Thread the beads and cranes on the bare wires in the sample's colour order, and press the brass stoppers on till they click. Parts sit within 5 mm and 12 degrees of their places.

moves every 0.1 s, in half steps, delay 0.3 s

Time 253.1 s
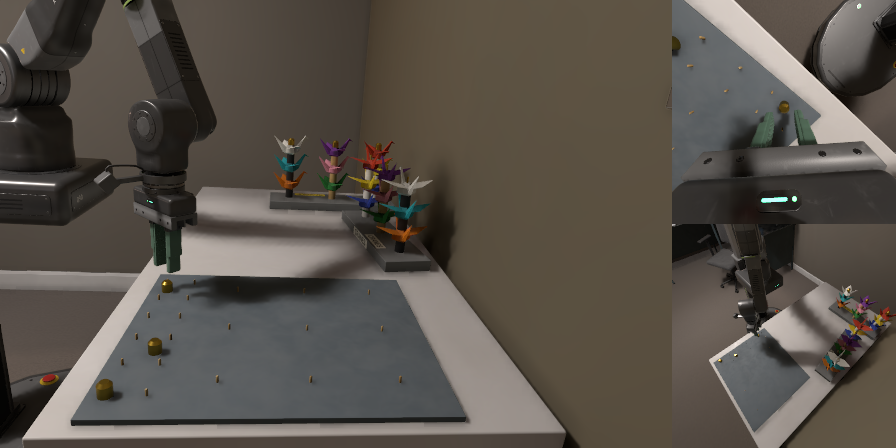C517 R435581433500600500422500562029e416436461

R498530502
R498522502
R498512502
R498504500
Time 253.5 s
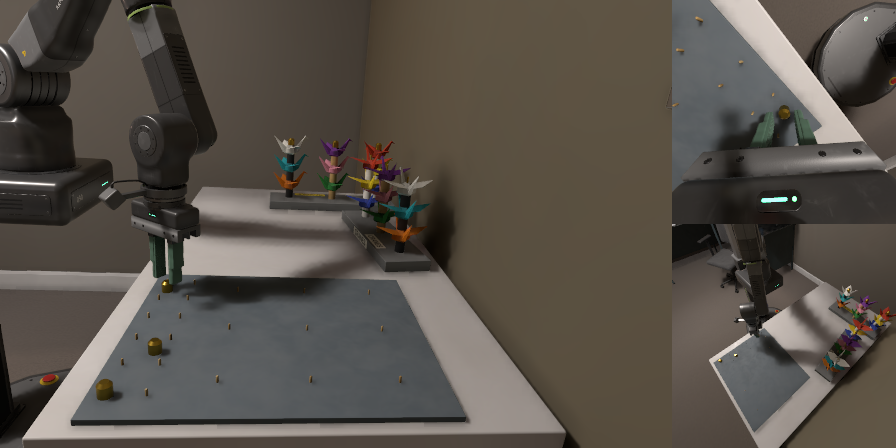C517 R435587433500600500415500553029e420440459

hold
hold
R498498502
R498498502500500500471
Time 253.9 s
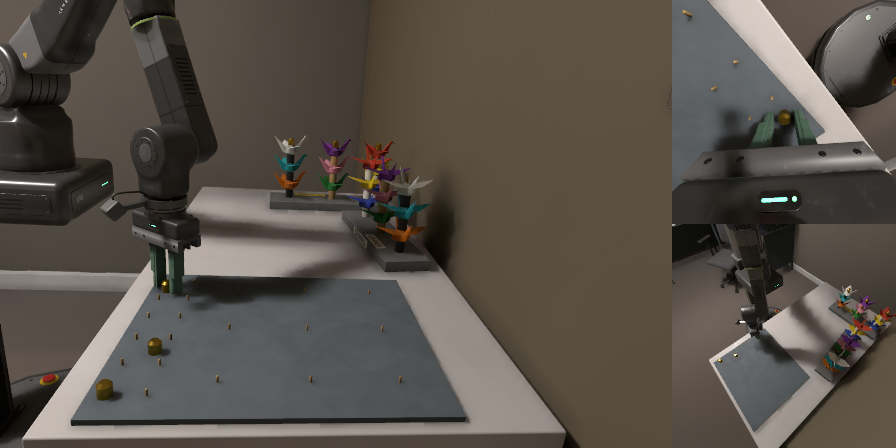C517 R435590433500600500415500553029e422443458

hold
hold
hold
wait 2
R498496502
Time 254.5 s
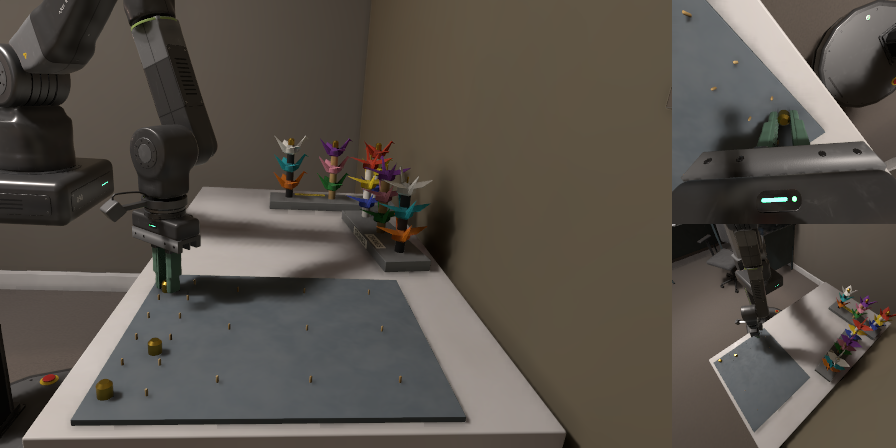C517 R435590433500600500415500553017e422443458

R498488502
R498474502
R505454509
R515438522
R532434544
R546438563
